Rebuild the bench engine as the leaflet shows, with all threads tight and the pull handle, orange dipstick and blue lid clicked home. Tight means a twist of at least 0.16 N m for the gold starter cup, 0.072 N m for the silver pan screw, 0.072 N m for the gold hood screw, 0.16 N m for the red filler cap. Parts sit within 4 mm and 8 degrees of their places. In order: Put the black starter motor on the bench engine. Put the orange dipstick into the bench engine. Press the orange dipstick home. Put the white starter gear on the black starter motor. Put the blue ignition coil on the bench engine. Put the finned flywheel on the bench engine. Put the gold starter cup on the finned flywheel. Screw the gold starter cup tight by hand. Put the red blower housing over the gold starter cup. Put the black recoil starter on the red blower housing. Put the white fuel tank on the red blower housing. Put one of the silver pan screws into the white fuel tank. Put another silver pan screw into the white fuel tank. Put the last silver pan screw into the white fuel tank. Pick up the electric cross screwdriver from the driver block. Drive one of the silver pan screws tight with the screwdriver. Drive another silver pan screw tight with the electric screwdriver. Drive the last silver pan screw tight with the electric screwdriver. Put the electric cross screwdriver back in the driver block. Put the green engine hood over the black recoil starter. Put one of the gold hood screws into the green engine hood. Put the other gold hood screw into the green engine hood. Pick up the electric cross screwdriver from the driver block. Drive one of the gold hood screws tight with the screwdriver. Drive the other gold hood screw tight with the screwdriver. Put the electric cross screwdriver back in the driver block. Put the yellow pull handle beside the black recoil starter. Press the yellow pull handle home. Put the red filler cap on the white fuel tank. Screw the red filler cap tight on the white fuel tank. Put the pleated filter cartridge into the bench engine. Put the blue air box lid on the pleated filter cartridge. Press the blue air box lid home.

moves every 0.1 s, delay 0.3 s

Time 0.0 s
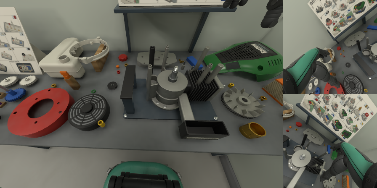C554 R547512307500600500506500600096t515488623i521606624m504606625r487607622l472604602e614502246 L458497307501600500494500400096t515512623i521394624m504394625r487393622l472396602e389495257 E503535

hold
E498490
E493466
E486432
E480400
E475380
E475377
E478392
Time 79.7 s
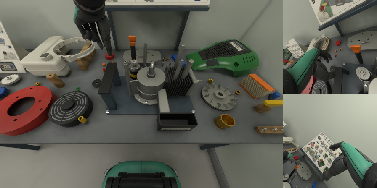C555 R528449311479587545464450579096t515488623i524605624m506606625r490540566l479539560e590492270 L469542330501600501555501417041t515481624i524425625m506425625r490460566l478461559e404497272 E500535

R521507498497498496500t500511501i500486501m500488500e517502488
R535511496495497494500t500511501i500488500m500488500e525502480
R546515494493496491500t500513500i500490499m500488500e530502473
R550516493492496490500t500513500i500489500m500488500e529502470
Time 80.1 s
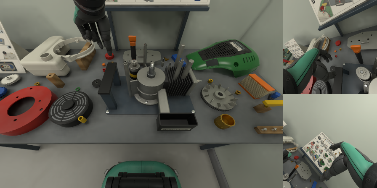C555 R528449311479587545463450579096t515488623i524605625m506606625r490540566l479539560e592492269 L469542330501600501555501417041t515481624i524425625m506425625r490460566l478461559e404497272 E500535

R550516492492496489500t500513500i500488500m500488500e525502470
R549518493493495489500t500513500i500487500m500488500e522503471
R549519493493495489500t500511500i500495500m500488500e519504474
R549521494493496489500t500508500i500495500m500495500e516507480
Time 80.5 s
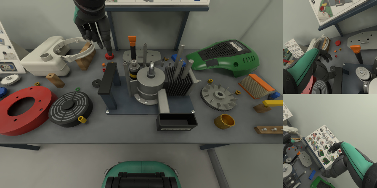C555 R547456309488593536454463580068t515505624i524586625m506589625r490540566l479539560e603493258 L469542330501600501555501417041t515481624i524425625m506425625r490460566l478461559e404497272 E500535

R548522494493496489500t500502500m500495500e514508482
R546523494494496488500t500498500i500499500m500499500e513509482
R545525494494496488500t501510498i499495499m500493498r500500499l500501498e512511483
R545527495495496490500t500501500i500499500m500499500r500500501l500500499
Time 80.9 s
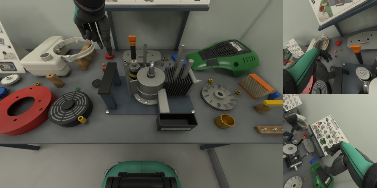C555 R566463306500596527444477580043t515518624i524576625m506576625r490540566l479539560e612495248 L469542330501600501555501417041t515481624i524425625m506425625r490460566l478461559e404497272 E500535

R545529496496497493500t500509499i500495500m500496499r500500499l500500499
R543531496498498495500t499497501i500502501m500502501r500500501l500500501
R542533497
R541535497
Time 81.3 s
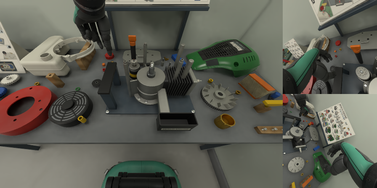C555 R589475303516597518437496577032t516524624i523571625m506571624r490540565l478539559e617500240 L469542330501600501555501417041t515481624i524425625m506425625r490460566l478461559e404497272 E500535

R540537498t500498500l501500500
R537538499
R536540500
R533542501
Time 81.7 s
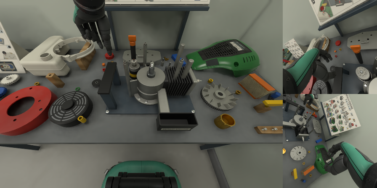C555 R607489301519597517435500576036t515522624i523573626m506572625r490540566l478539560e623511233 L469542330501600501555501417041t515481624i524425625m506425625r490460566l478461559e404497272 E500535

R532543502
R529545503
R527546504
R525547505e501516481
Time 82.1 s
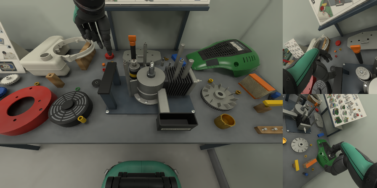C555 R622507301520597517435500576037t515521624i523573626m506573625r490540566l479539560e626523224 L469542330501600501555501417041t515481624i524425625m506425625r490460566l478461559e404497272 E500535

R523548505e500513482
R520549506e499511484
R518551507
R516550508
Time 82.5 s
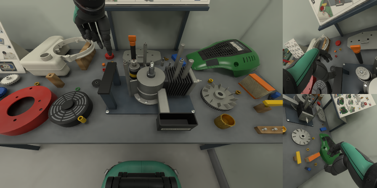C555 R634527303520597517435500576037t515521624i523573626m506573625r490540566l479539560e627531217 L468543330501600501555501417041t515481624i524425625m506425625r490460566l478461559e404497272 E500535

R514550508
R511547507
R509542507
R507530505
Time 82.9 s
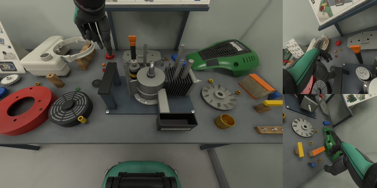C555 R641545306520597517435500576037t515521624i523573626m506573625r490540566l479539560e626536211 L469542330501600501555501417041t515481624i524425625m506425625r490460566l478461559e404497272 E500535

R504518503
R501508501
R500502500
hold
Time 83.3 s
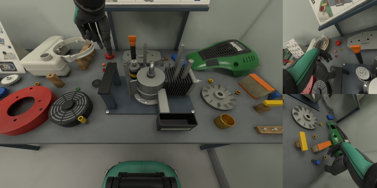C555 R646566309520597516435500576037t515521624i523573626m506573625r490540566l479539560e626538210 L469542330501600501555501417041t515481624i524425625m506425625r490460566l478461559e404497272 E500535

hold
hold
hold
R500499500
R500499501
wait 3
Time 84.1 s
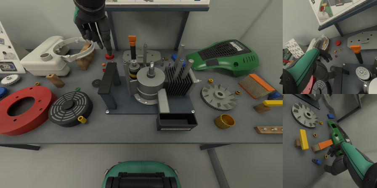C555 R647568310520597517435500576037t515521624i523573626m506573625r490540566l479539560e626538210 L469542330501600501555501417041t515481624i524425625m506425625r490460566l478461559e404497272 E500535

R501506499
R503514499e500498497
R504523499500501500500
R504528499500502500500
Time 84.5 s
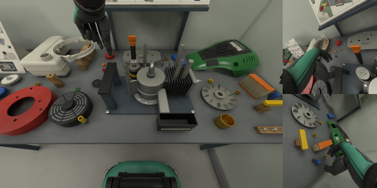C555 R647568310520597517435500576037t515521624i523573626m506573625r490540566l479539560e626538210 L469542330501600501555501417041t515481624i524425625m506425625r490460566l478461559e404497272 E500535

R502527499
R501522499t500503500i500496500m500497500
R500516500t500505500i500493500m500495500
R500511500t500505500
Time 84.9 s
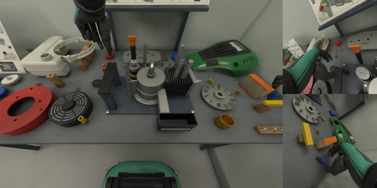C555 R648578310520597516437500578037t515521624i523573626m506573625r490540566l479539560e626538209 L469543330501600501555501417041t515481624i524425625m506425625r490460566l478461559e404498272 E500535

R499505500t500504500i500493499m500495500
Rt500504500i500493499m500495500
Rt500504500m500495500
Rt500504500i500496500m500495500
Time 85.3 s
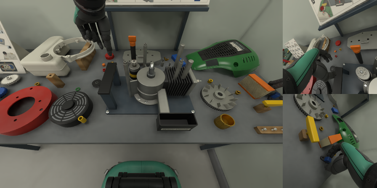C555 R649584310520597516437500578028t515525624i523567626m506569625r490540566l479539560e626539208 L469543330501600501555501417041t515481624i524425625m506425625r490460566l478461559e404497272 E500535

Rt500504500i500496500m500495500
Rt500504500i500496500m500495500
Rt499500500i500501500m500495500
Rt500506498i500498499m500498498r500500499l500500499
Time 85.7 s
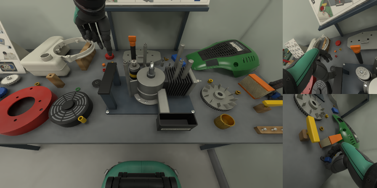C555 R648585310520597516437500578017t515530624i523560625m506562625r490540566l479539560e626539208 L469543330501600501555501417041t515481624i524425625m506425625r490460566l478461559e404497272 E500535

Rt501513496i499495498m500496497r500500497l500500497
Rt502519494i499492497m500494496
Rt502517495m500493497r500500497
Rm500492497r500500497l501501497
